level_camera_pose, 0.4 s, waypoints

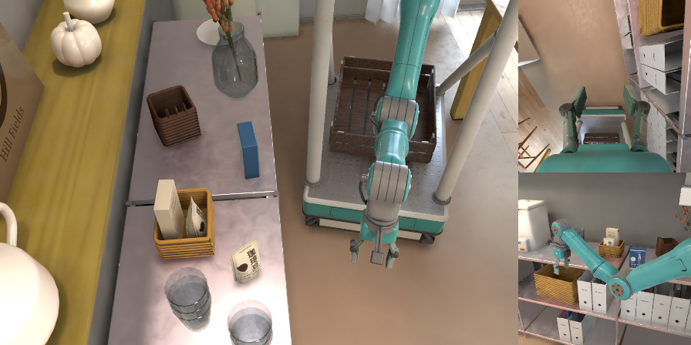R 208 979 548, -2 99 -14, -98 1 18, 62. Camera 1058, -3 77 63, 100 4 0
R552745387498599486402501518062

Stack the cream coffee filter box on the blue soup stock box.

R520727395495592461401500514062
